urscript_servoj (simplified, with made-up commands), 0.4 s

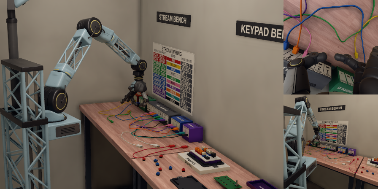R joints -26 39 -17 92 14 51 -99, 764 180 74, 1 1 -100, -23 97 1, 20, tips 0 -23 158, 30 124 157, 0 21 160, -30 124 156. Torso joints 469. Base. Camera -899 -2158 818, 57 79 -23, 81 -58 1
servoj([-0.4529, 0.6886, -0.2955, 1.5998, 0.2486, 0.8817, -1.7353])
rq_move(222)
set_thumb([0.000, -0.023, 0.158])
set_index([0.030, 0.124, 0.157])
set_middle([0.000, 0.021, 0.160])
set_ring([-0.030, 0.124, 0.156])
set_torso([0.469])
set_base([0.000, 0.000, 0.0000])

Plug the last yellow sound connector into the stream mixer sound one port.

servoj([-0.5107, 0.7478, -0.2061, 1.5016, 0.1858, 0.9025, -1.8789])
rq_move(221)
set_thumb([0.000, -0.022, 0.158])
set_index([0.030, 0.125, 0.157])
set_ring([-0.030, 0.125, 0.156])
set_base([0.000, 0.000, -0.0001])
